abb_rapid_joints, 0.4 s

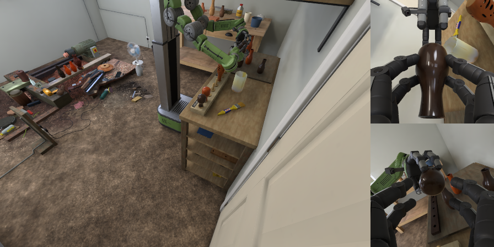R joints 11 3 57 14 131 -125 58, 534 -35 1056, 1 100 0, 87 -1 -50, 55, tips 19 -36 147, 18 36 147, -18 36 147, -18 -35 146. L joints 11 -21 46 76 100 -93 -21, 532 43 1057, 43 -87 -25, -50 1 -87, 35, tips 19 25 145, 18 -26 146, -18 -24 145, -18 25 146. Torso joints 808. Base. Camera 721 -1198 1514, -31 59 -75, 88 48 1
T_ROB_R: MoveAbsJ [11.1,3.3,57.0,14.2,130.5,-124.7,57.8], vmax, fine, tool0;
T_ROB_R: g_MoveTo 55.4;
T_ROB_R: Set_thumb [18.5,-35.7,147.0];
T_ROB_R: Set_index [18.4,35.6,146.8];
T_ROB_R: Set_middle [-18.4,35.5,146.7];
T_ROB_R: Set_ring [-18.4,-35.4,146.3];
T_ROB_L: MoveAbsJ [10.6,-21.3,46.0,76.1,100.3,-93.3,-21.1], vmax, fine, tool0;
T_ROB_L: g_MoveTo 34.8;
T_ROB_L: Set_thumb [18.9,25.0,145.5];
T_ROB_L: Set_index [18.4,-25.7,145.8];
T_ROB_L: Set_middle [-18.4,-24.3,145.4];
T_ROB_L: Set_ring [-18.4,24.7,146.0];
Set_torso [808.1];
Set_base [0.0,0.0,0.0];

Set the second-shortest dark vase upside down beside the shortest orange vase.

T_ROB_R: MoveAbsJ [10.8,2.8,57.2,14.5,130.2,-123.8,57.2], vmax, fine, tool0;
T_ROB_R: g_MoveTo 54.9;
T_ROB_R: Set_thumb [18.5,-35.9,147.2];
T_ROB_R: Set_index [18.4,35.6,146.1];
T_ROB_R: Set_middle [-18.4,35.5,146.0];
T_ROB_R: Set_ring [-18.4,-35.8,146.3];
T_ROB_L: MoveAbsJ [10.2,-21.2,45.7,75.9,100.8,-92.8,-21.6], vmax, fine, tool0;
T_ROB_L: g_MoveTo 20.1;
T_ROB_L: Set_thumb [17.9,10.5,141.0];
T_ROB_L: Set_index [19.4,-0.8,136.8];
T_ROB_L: Set_middle [-17.4,-2.3,138.4];
T_ROB_L: Set_ring [-17.4,-0.2,137.0];
Set_base [0.0,-0.1,0.0];
